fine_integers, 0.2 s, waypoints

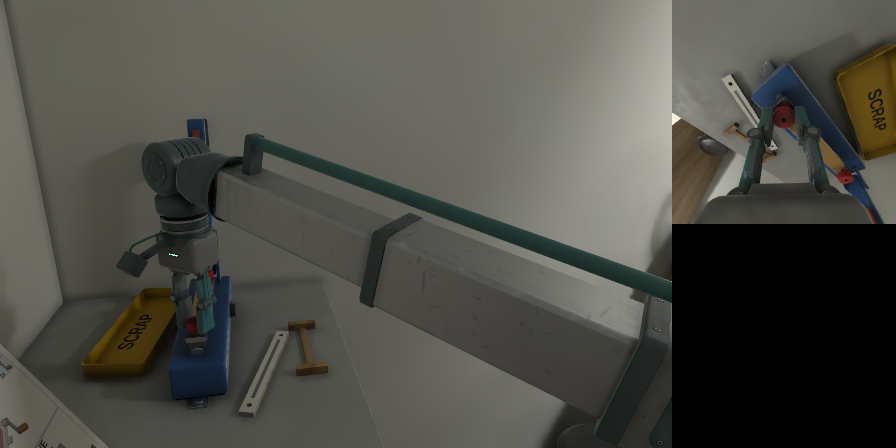R 651 -592 112, 0 0 -100, 80 -60 0, 26. Base. Camera 556 68 458, -17 -94 -30, -98 18 -1
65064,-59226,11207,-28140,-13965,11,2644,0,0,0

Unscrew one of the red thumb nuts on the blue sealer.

64972,-59218,11204,-23013,-21381,15,1488,-22,-2,0
